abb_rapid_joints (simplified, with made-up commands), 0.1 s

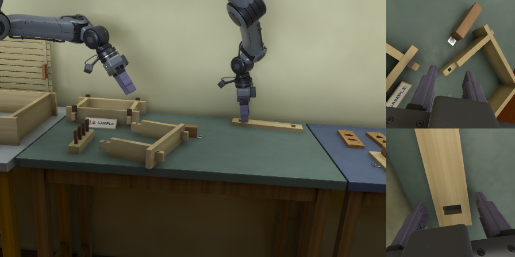R joints 28 34 -34 43 -46 -41 150, 484 -469 39, 6 -15 -99, -99 7 -7, 76. L joints 6 18 -42 98 -62 -42 50, 290 -46 157, -3 -56 -82, -84 -43 32, 42. Torso joints 676. Base. Camera -1070 -367 484, 95 6 -31, 9 -99 6
T_ROB_R: MoveAbsJ [28.2,34.0,-33.6,42.8,-46.4,-41.5,150.4], v10, fine, tool0;
T_ROB_R: g_MoveTo 76.2;
T_ROB_L: MoveAbsJ [5.9,17.7,-41.8,98.4,-62.3,-41.7,50.3], v10, fine, tool0;
T_ROB_L: g_MoveTo 41.7;
Set_torso [676.2];
Set_base [0.0,0.0,0.0];

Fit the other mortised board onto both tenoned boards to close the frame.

T_ROB_R: MoveAbsJ [29.3,32.0,-34.7,37.8,-43.0,-39.5,147.2], v200, fine, tool0;
